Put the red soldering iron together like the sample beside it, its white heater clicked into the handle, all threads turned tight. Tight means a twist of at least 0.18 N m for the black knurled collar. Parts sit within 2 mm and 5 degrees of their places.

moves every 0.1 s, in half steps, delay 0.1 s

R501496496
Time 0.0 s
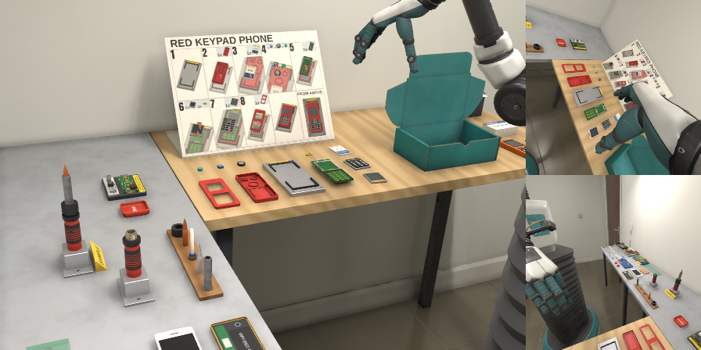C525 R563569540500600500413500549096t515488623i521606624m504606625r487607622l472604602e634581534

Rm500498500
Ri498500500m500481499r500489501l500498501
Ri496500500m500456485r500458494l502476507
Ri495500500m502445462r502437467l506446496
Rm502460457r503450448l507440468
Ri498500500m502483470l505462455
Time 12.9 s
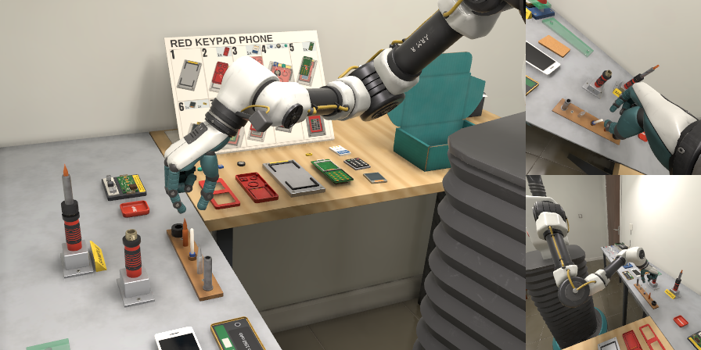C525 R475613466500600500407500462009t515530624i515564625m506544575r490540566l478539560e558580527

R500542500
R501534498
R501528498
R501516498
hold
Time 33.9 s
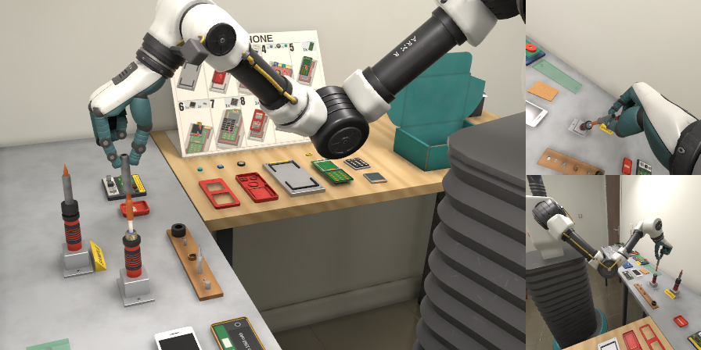C525 R453584444500600500408500461002t515533624i516556626m507544567r490542560l478540554e534581483

R504544499
R503552499
R503558499
R503548499
R504532501
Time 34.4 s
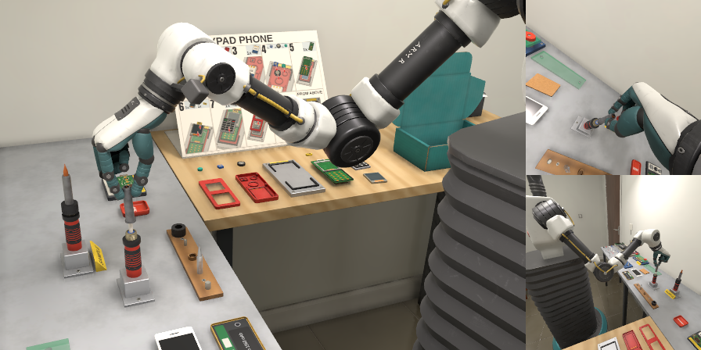C525 R453596444500600500408500461002t515533624i516556626m507544567r490542560l478540554e539585485

R504514501
hold
hold
Rt501506499i501494498
Rt500502500i500498500
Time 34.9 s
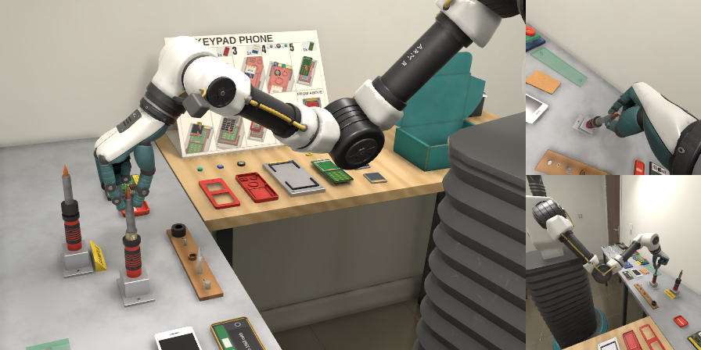C525 R454601444500600500408500461002t515533624i516556626m507544567r490542560l478540554e541586485

Rt500499500i500501500
Rt500497500i500503500
Rt500495499i499505499
Rt500492500i499511499m500500502r500500502l500500502
R503496499t500496500i499509500r500498503l501499504
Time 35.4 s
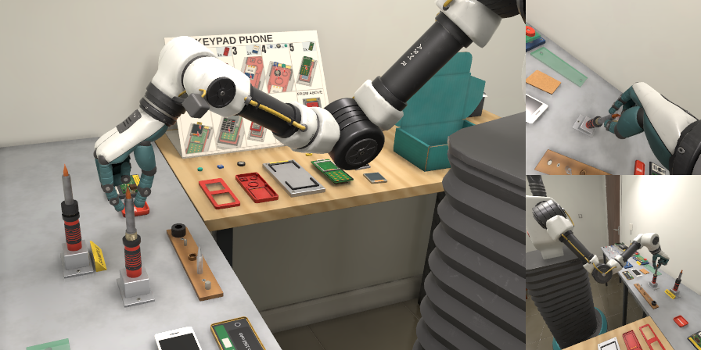C525 R454601444500600500408500461007t515530624i516559626m507544567r490542560l478540554e541586485

Rt501500500i499505500m500500502r500498504
R503494499t500502500m500500502r500499503l501499503
R503480499i500499500m500500502r500500502l500500502
R503464499m500500502r500500502
R503448499m500500502
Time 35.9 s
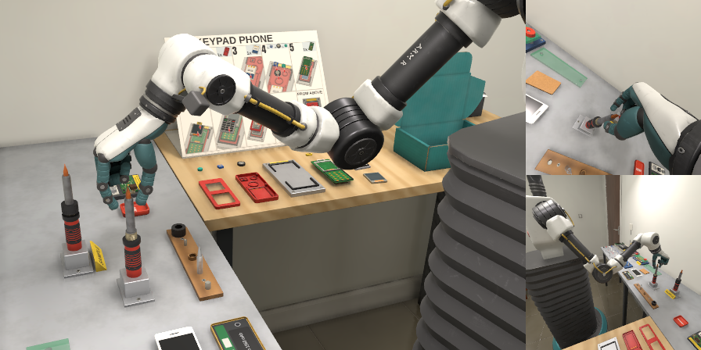C525 R453599444500600500408500461014t515527624i515567626m507544570r490540564l479539559e541586485

R503444499m500500502
R502450501m500500502r500501501
R502462501m499500502
R504480499m499500502
R504490499
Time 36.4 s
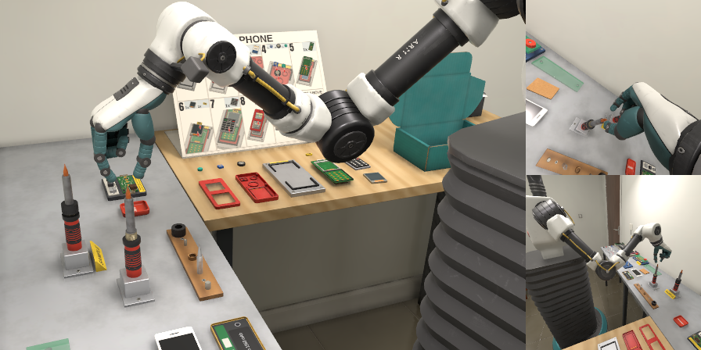C525 R453588444500600500408500461013t515527624i515566626m506543573r490540566l479539559e536583484

Rm500500501
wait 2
Rt500499500i500502500m500500501
Rt500491502i500512502m500501510
Rt500477502i502524502m499514535
Rt500468499i506531499m498537547
Rt500471497i507525497m500553537
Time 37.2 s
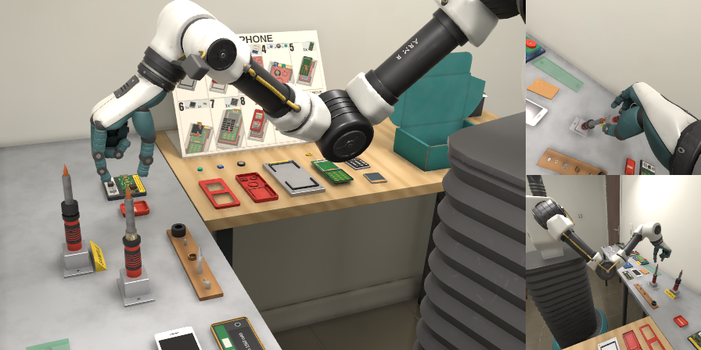C525 R454588444500600500408500461030t515517626i515580628m506544589r490540566l479539559e536582484

Ri506515496m501544515
R503496499t500492498m502528502
Ri502503499m501514499
hold
Rt500501500i500499501m500499500
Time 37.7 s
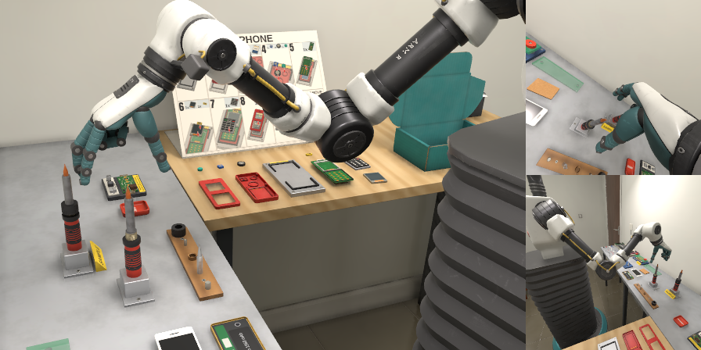C525 R453588444500600500408500461096t515489623i523605624m506602625r490540566l479539559e536582484

R505496510t500511501i500483501m500487500
R510496526t500516501i500484501
R518506550t500514501i500488500m500488500
R522518568t500512500i500489500m500488500
R522536574t500513500i500488500m500488500
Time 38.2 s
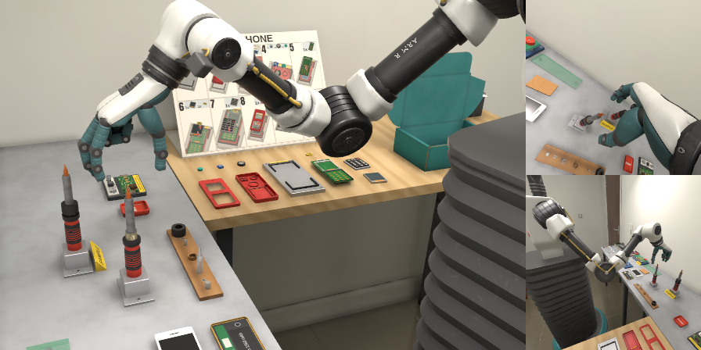C525 R455589449500600500408500461074t515503624i524590625m506593625r490540566l479539559e537582492

R522552570t500513500i500489500m500488500
R521564564t500503500i500500499m500499500
R522564562t500505500i500499500m500498500r500500497l500500498
R521564564t500498500m500499500r500499500l501500500
R521566566t500503499i500496500m500496499r500500499l501500500
